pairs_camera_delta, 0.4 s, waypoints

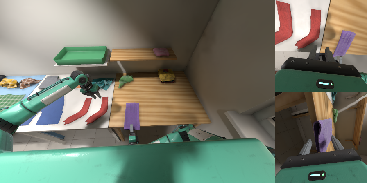R -47 309 756, -10 -55 83, -3 -83 -56, 69. L -308 43 703, 16 60 78, 99 -14 -10, 30. Base. Head -3 52. Camera 793, 0 -62 -78

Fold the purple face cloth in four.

R: position x=+0 y=-8 z=+7 | L: position x=+0 y=+0 z=+0 | base forward=+0 left=+0 turn_left=+0.0
